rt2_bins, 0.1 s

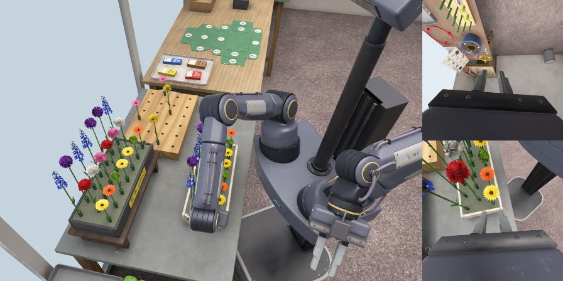R 401 19 932, -35 -45 -82, -78 62 -1, 25. L 302 372 1233, 51 51 -69, -71 71 0, 26. Base. Camera 618 503 1914, -25 -61 -75, -93 37 1

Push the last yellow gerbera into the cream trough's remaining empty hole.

0 129 129 143 128 129 128 196 128 128 128 128 128 128 195 128 128 128
